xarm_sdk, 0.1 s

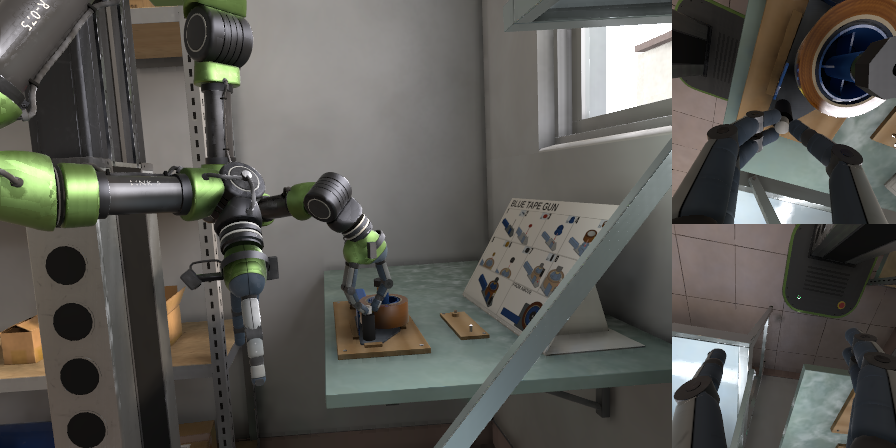R 182 -220 107, 0 0 -100, -26 96 0, 126, tips 0 -75 146, 12 74 147, -12 74 147. L 374 36 88, 0 0 -100, 96 28 0, 8, tips 0 13 146, 12 -12 147, -12 -12 147. Base. Camera 297 -811 338, 3 99 -10, 100 -3 -6
right.set_servo_cartesian([181.9, -220.2, 106.8, 180.0, 0.1, -164.7])
right.set_gripper_position(850)
right.move_thumb(0.0, -74.9, 145.6)
right.move_index(11.5, 73.6, 146.7)
right.move_middle(-11.5, 73.6, 146.7)
left.set_servo_cartesian([374.5, 36.0, 87.7, 180.0, -0.3, 106.0])
left.set_gripper_position(56)
left.move_thumb(0.0, 13.4, 146.1)
left.move_index(11.5, -11.9, 146.9)
left.move_middle(-11.5, -12.2, 146.7)
base.move(0.0, 0.0, 0.0)

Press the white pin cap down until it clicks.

right.set_servo_cartesian([181.7, -220.3, 106.6, 180.0, 0.1, -164.7])
left.set_servo_cartesian([374.3, 35.9, 87.5, 179.9, -0.2, 106.0])
left.set_gripper_position(0)
left.move_thumb(0.0, 6.9, 143.4)
left.move_index(11.5, -7.8, 145.6)
left.move_middle(-11.5, -8.7, 145.5)
base.move(-0.2, 0.0, 0.0)
